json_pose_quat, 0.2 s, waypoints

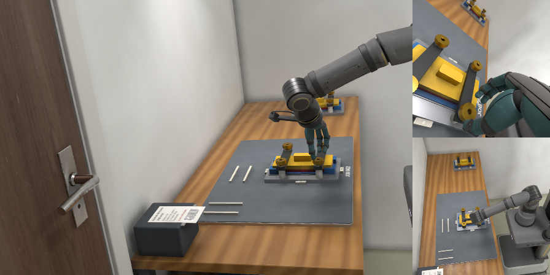R 398 47 854, 0 0 -100, -37 -93 0, 38, tips 12 14 105, 20 64 105, 5 65 105. Base. Camera 285 1287 1338, 30 -90 -31, -95 -27 -14
{"arm": {"position": [0.398, 0.047, 0.854], "rotation": [0.001, 0.982, -0.190, 0.000], "gripper": 0.038, "thumb": [0.012, 0.014, 0.105], "index": [0.020, 0.064, 0.105], "middle": [0.005, 0.065, 0.105]}, "base": [0.000, 0.000, 0.000]}

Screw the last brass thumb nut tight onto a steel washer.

{"arm": {"position": [0.398, 0.047, 0.915]}}
